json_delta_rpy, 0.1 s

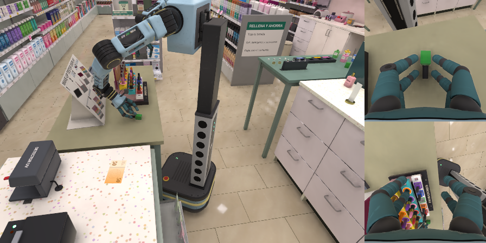R 408 -164 1115, 0 0 -100, -94 -34 0, 69, tips 18 -43 131, 19 42 131, -19 42 131, -19 -42 131. L 256 279 937, -69 -18 -71, -25 97 0, 26, tips 18 21 131, 19 -21 131, -19 -21 131, -19 21 131. Base. Camera -334 1146 1610, 26 -77 -58, -94 -34 3

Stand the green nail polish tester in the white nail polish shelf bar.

{"left": {"position": {"x": 0.1, "y": -0.2, "z": -1.4}, "grip": 0.22, "thumb": {"thumb_x": 0.0, "thumb_y": -2.0, "thumb_z": 0.0}, "index": {"index_x": 0.0, "index_y": 3.0, "index_z": -0.5}, "middle": {"middle_x": 0.0, "middle_y": 3.5, "middle_z": -0.5}, "ring": {"ring_x": 0.0, "ring_y": -2.7, "ring_z": 0.0}}}
